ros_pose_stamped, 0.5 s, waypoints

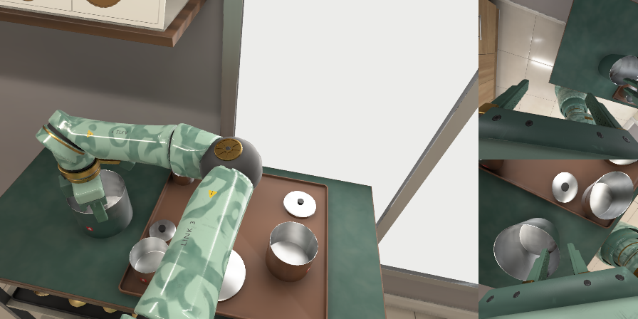R 464 -24 116, 1 -1 -100, -84 -54 0, 36. L 466 283 306, 0 0 -100, 0 -100 0, 110. Base. Camera 85 -332 712, 69 3 -72, 11 -99 6
right_pose: {position: {x: 0.4642, y: -0.0242, z: 0.1157}, orientation: {x: 0.877, y: -0.481, z: 0.005, w: 0.002}}
right_gripper: {position: 0.0364}
left_pose: {position: {x: 0.4657, y: 0.2828, z: 0.3062}, orientation: {x: 1.000, y: 0.001, z: 0.000, w: 0.000}}
left_gripper: {position: 0.1100}
base: {forward: 0.0000, left: 0.0000, turn_left: 0.000}

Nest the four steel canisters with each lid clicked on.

right_pose: {position: {x: 0.4797, y: -0.1004, z: 0.1338}, orientation: {x: 0.877, y: -0.481, z: 0.004, w: 0.003}}
left_pose: {position: {x: 0.4656, y: 0.2825, z: 0.3063}, orientation: {x: 1.000, y: 0.001, z: 0.000, w: 0.000}}
base: {forward: 0.0000, left: 0.0002, turn_left: 0.000}
